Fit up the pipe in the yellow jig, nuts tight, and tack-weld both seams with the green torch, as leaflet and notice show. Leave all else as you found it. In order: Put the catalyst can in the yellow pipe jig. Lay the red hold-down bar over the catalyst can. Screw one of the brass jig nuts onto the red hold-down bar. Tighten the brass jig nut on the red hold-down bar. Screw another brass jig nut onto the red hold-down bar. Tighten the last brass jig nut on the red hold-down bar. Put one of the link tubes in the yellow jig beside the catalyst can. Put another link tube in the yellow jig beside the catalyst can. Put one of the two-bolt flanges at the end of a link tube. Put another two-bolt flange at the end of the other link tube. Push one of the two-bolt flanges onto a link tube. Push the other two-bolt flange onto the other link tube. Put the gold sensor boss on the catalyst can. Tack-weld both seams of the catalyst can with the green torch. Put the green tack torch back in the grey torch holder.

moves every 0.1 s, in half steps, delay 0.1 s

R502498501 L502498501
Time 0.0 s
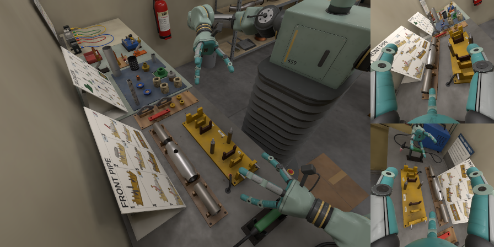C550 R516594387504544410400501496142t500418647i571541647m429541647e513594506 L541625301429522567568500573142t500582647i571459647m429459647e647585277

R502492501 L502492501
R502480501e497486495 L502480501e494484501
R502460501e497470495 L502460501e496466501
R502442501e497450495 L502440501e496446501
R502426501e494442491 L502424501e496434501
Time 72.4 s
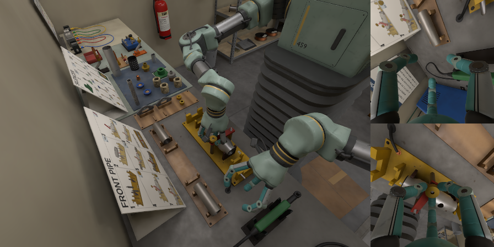C550 R519643347500600500442500582025t500480646i517510646m482510646e507583416 L532630292448582476567557548068t500542647i536479647m464479647e624573266

R504498499500506500500t500516492i479488487m522488487
R504496499500544500500m521489487
R504496499500588500500
R504496499500624500500m521488487e496486501
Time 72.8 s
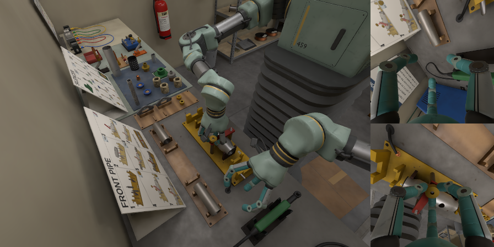C550 R519643347500600500446500584023t500481645i517510645m483510645e507582416 L532630292448582476567557548068t500542647i536479647m464479647e624573266

R504496499500642500500
R504496499500648500500
R504496499500650500500
R504496499500650500500
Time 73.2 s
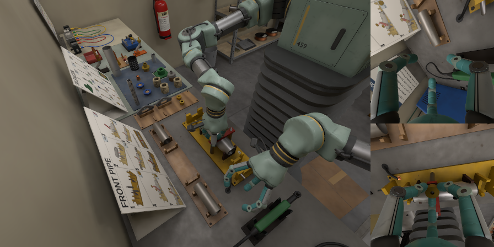C550 R519643347500600500521500598023t500481645i517510645m483510645e506579415 L532630292448582476567557548068t500542647i536479647m464479647e624573266

R504496499500650500500
R504496499500652498500
R504496499500652498500
R504496499500652498500
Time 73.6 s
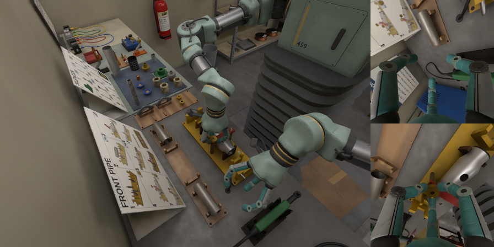C550 R519643347500600500584500554023t500481645i517510645m483510645e506573415 L532630292448582476567557548068t500542647i536479647m464479647e624573266

R506496499500652500500
R506496499500652500500
R506496499500652500500
R504496499500650498500
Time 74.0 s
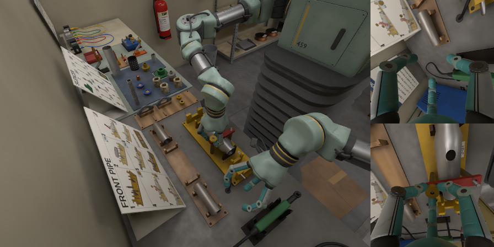C550 R519643347500600499597500476023t500481645i517509645m483510645e505568414 L532630292448582476567557548068t500542647i536479647m464479647e624573266

R504496499500650498500
R504496499500650498500
R504496499500652500500
R504496499500652500500
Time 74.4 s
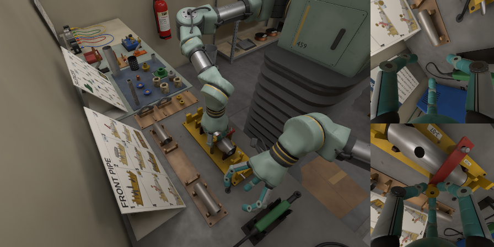C550 R519643347500600499551499414023t500481645i517509645m483510645e505562413 L532630292448582476567557548068t500542647i536479647m464479647e624573266

R504496499500652500500
R504496499500652500500
R504496499500652500500
R504496499500652500500
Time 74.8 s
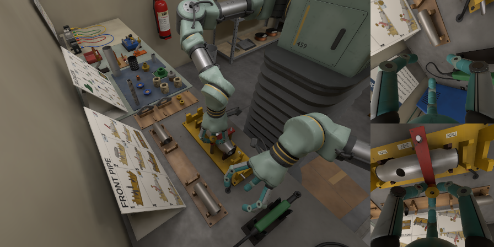C550 R519643347500600499474499404023t500480645i517509645m483510645e506557411 L532630292448582476567557548068t500542647i536479647m464479647e624573266

R504496499500652500500
R504496499500650500500
R504496499500650500500
R504496499500650500500
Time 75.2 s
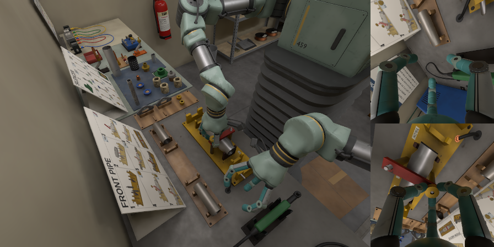C550 R519643347500600500413500452023t500480645i517509645m483510645e508550408 L532630292448582476567557548068t500542647i536479647m464479647e624573266

R504496499500652500500t500512494i484492491m515491491
R504496499498652500500t500504499i494497498m506497498
R504496499498638500500t500499500i501500500m499500500
R504496501500562500500t500498500i502501500m499501500
